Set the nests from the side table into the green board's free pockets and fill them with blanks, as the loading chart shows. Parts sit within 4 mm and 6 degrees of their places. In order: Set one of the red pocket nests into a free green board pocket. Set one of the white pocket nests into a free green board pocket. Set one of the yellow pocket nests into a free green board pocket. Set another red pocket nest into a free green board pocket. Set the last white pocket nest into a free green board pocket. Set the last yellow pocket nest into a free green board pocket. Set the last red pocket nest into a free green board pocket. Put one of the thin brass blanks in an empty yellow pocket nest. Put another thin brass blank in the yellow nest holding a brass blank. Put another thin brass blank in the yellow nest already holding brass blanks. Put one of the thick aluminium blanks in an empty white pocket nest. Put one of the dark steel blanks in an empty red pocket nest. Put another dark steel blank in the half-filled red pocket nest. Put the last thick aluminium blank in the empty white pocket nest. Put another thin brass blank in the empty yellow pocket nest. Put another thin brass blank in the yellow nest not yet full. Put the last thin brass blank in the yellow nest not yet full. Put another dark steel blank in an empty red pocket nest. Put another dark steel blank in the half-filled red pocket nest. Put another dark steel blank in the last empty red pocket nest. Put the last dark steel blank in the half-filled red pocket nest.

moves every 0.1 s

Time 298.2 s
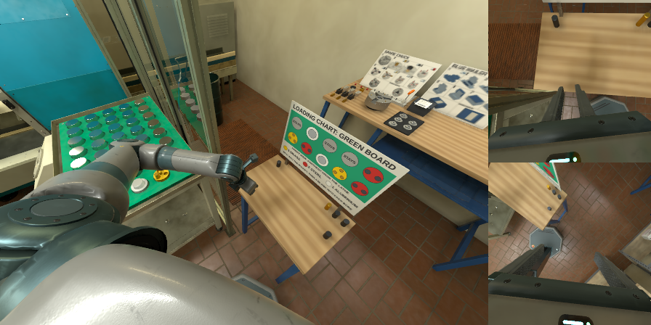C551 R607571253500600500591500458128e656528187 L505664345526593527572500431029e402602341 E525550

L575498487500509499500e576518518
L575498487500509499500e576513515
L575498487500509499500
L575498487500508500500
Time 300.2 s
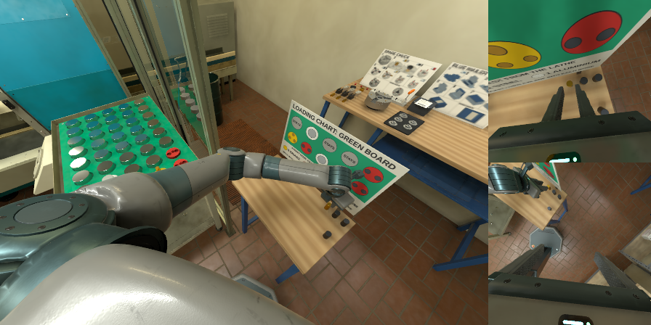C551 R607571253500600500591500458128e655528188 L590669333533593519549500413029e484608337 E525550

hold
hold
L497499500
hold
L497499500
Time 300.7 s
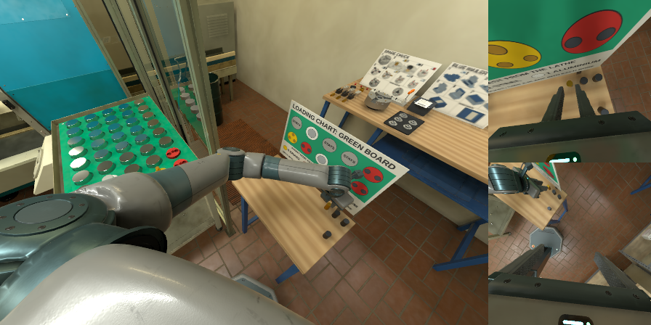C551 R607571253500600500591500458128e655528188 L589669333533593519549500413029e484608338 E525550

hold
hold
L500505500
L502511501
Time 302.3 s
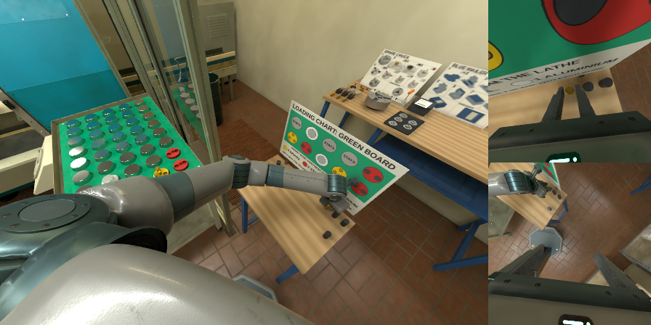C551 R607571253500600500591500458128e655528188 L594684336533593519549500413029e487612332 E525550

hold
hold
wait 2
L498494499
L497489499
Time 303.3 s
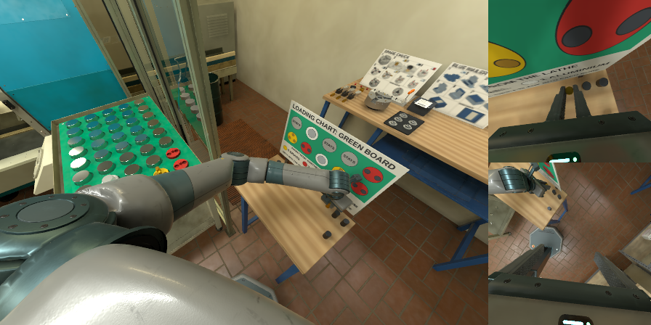C551 R607571253500600500591500458128e655528188 L593676335533593518549500413019e487610334 E525550

L496470498
L496478499
L497487499
hold
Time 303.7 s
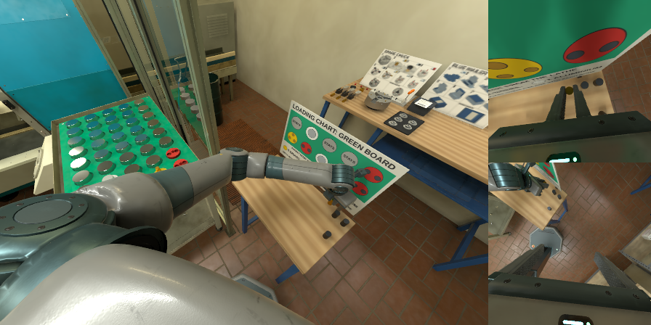C551 R607571253500600500591500458128e655528188 L592669335533593518549500413019e486607337 E525550

hold
hold
hold
L498494499
L495489500
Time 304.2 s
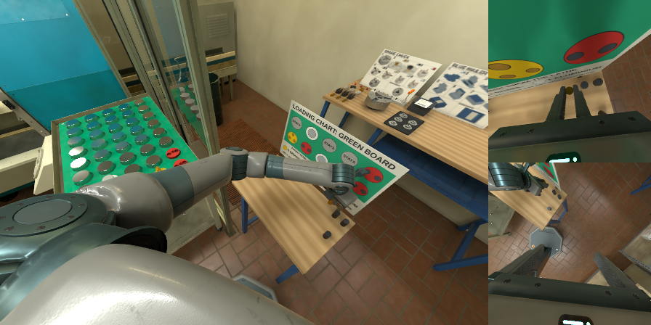C551 R607571253500600500591500458128e655528188 L592668334533593518549500413019e486607337 E525550

L487482501e492491510
L476478502
L460480502500501500500
L445485503500502500500
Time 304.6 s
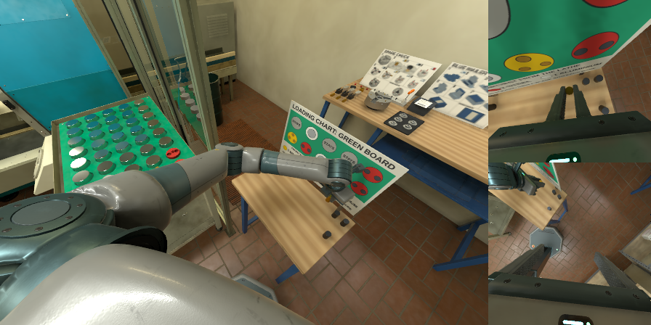C551 R607571253500600500591500458128e655528188 L586662335533593519549500413019e481605341 E525550

L434491504500503500500
L427495505500504500500
L425498504499504501500e430500516
L424500504499504501500e428497514
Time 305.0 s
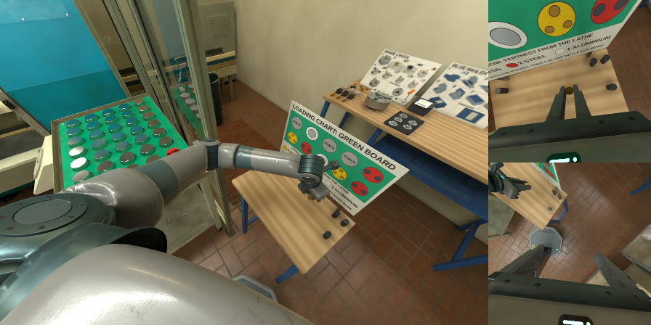C551 R607571253500600500591500458128e655528188 L565660337534592518546500411019e461606347 E525550

L424500504500504501500e427494510
L424500504500504501500e425493506
L424500504500504500500e423490502
L424500504499504500500
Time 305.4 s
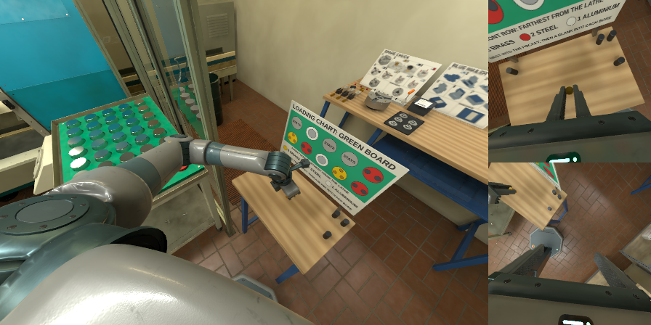C551 R607571253500600500591501458128e655528187 L544660338534593516542500409019e436604349 E525550

L424500504500504500500
L424499505500504501500
L425500505500504501500
L425499505500505501500
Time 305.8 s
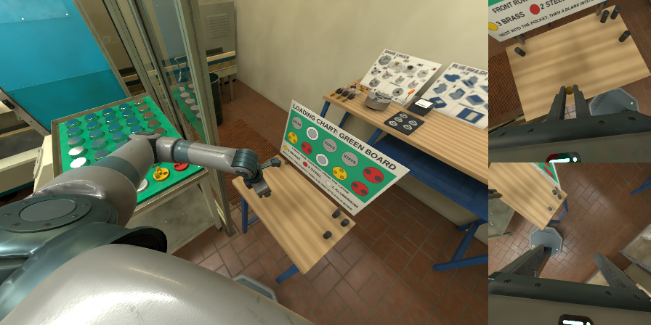C551 R607571253500600500591500458128e656528187 L518660340535593515538500407019e411599347 E525550

L425499505500505500500
L425499505500505500500e423463474
L425499506500504500500e426460470
L425499505500504500500e430456467
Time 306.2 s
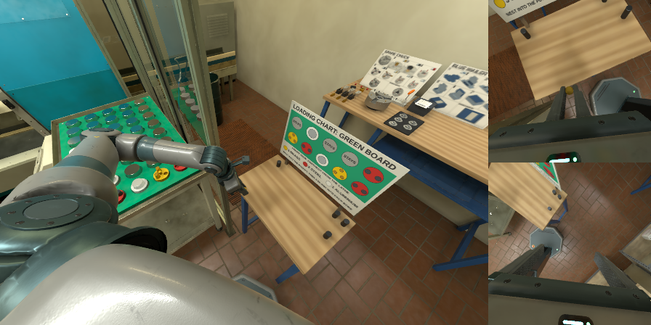C551 R607571253500600500591500458128e656528187 L494660342536593513532500405019e386588339 E525550

L425500506500504500500
L425499507500505500500
L426499510500505500500
L427499514500504501500
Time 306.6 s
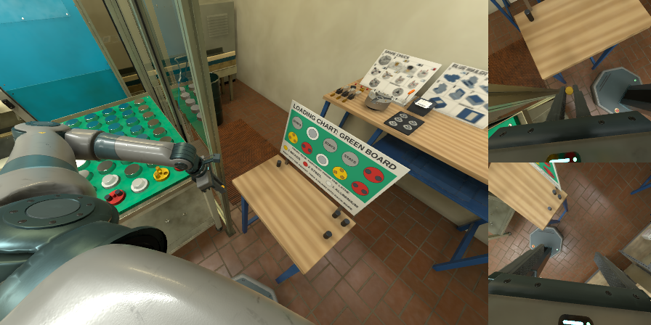C551 R608571253500600500591500458128e656528188 L470660344536593511527500404019e365573326 E525550

L428499518500504501500
L429499521500504501500
L430499525500504500500
L431499527500504500500
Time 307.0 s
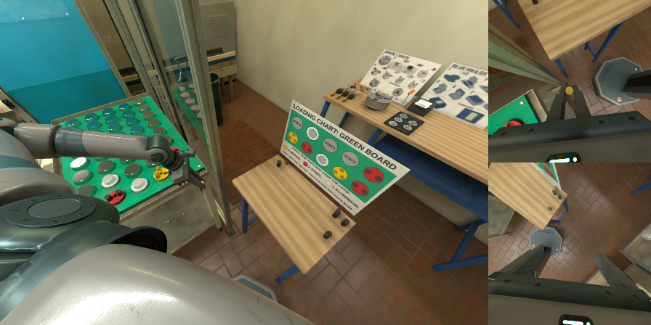C550 R608571253500600500591500458128e656528188 L450660350536593509523500403019e354560314 E525550

L432498530501504500500
L433498532501504500500
L434498534501504500500
L434499534501504501500
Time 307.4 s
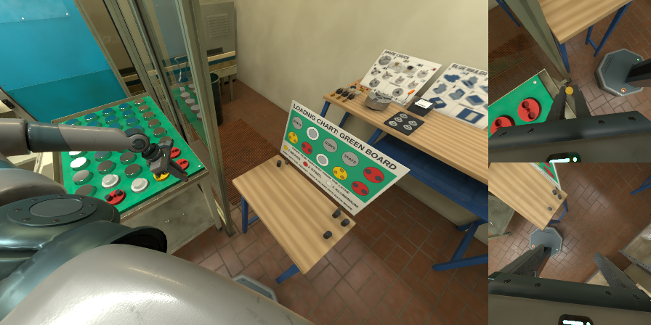C550 R608571253500600500591500458128e656528188 L426660361537593507519500402019e349553307 E525550

L435499535501503501500
L436500535501503501500
L440503534500503500500
L445507531500503500500
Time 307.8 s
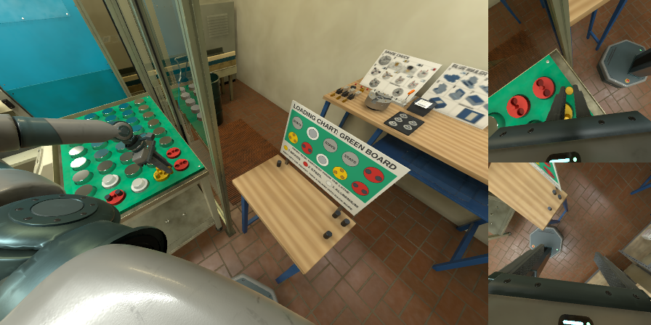C551 R608571253500600500591500458128e656528188 L405661373537593506515500401019e349551306 E525550

L457514525
L470520518
L483520509
L492517504501500501500
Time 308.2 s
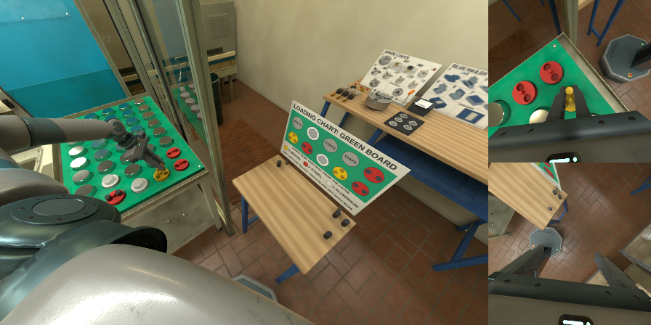C551 R608571253500600500591500458128e657528188 L394666380538593505513500401019e351555309 E525550

L497510500
hold
hold
hold
